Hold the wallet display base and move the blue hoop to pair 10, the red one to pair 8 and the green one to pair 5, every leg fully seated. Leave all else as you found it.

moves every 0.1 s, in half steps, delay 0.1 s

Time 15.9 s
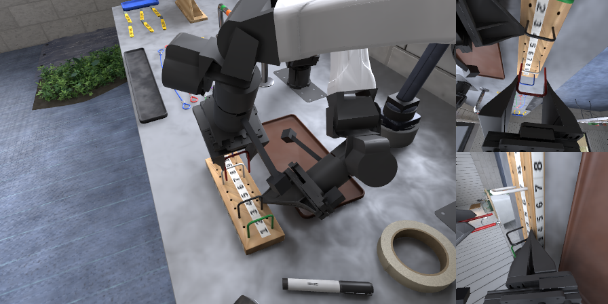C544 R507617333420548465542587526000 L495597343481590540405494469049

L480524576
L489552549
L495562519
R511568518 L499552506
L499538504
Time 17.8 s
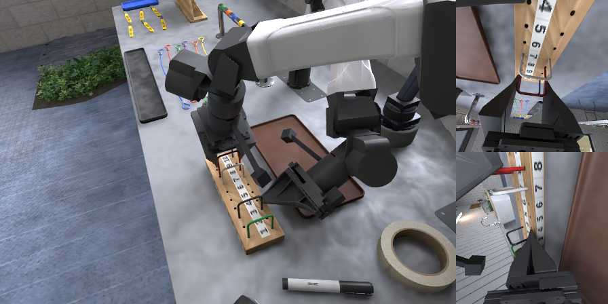C544 R507617333420548465542587526000 L490610357481590540405494470049

L501518496
L501512496
hold
hold
hold
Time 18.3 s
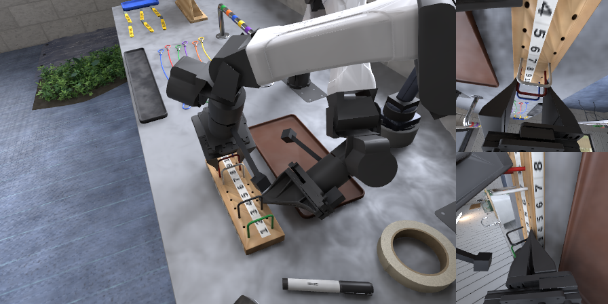C544 R507617333420548465542587526000 L490612357481589541405494470049

hold
L505514495498500498500
L509522493497498495500
L512526490495498493500
L514522490495498491500
L514522490
hold
hold
L514524490
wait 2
L507512495497500495500
L500502498498500500517
L500500500500500500500
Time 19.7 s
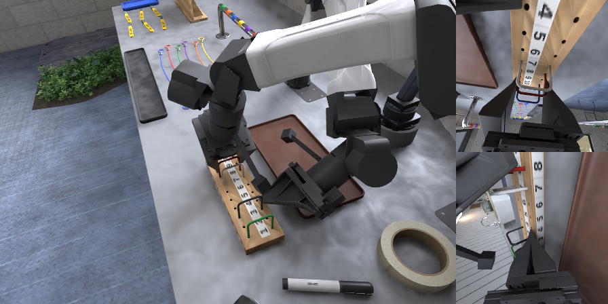C544 R507617333420548465542587526000 L490613357481589541405494470049

hold
hold
L500498500
L500480500
L502458502
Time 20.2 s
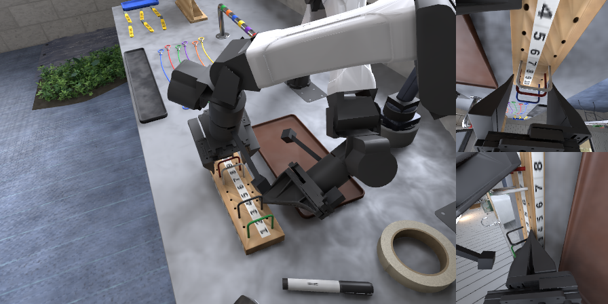C544 R507617333420548465542587526000 L490613357481589541405494470066

L499436494
L502426484
L515444456498500500500
L526470419
L534488396496498501500
